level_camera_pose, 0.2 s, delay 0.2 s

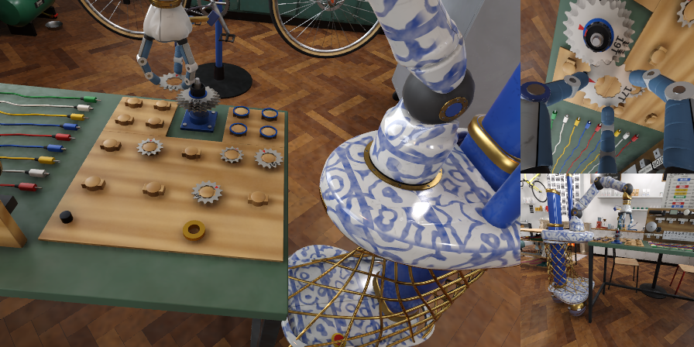R -156 399 676, -1 100 -1, -14 -1 -99, 55, tips 0 -33 147, 33 19 147, -30 18 147. Base. Camera 1401, 5 71 70, 100 -8 0
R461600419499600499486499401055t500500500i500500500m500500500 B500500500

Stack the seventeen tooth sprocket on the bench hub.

R472600427500600499488499401040t500509497i487493497m512493496
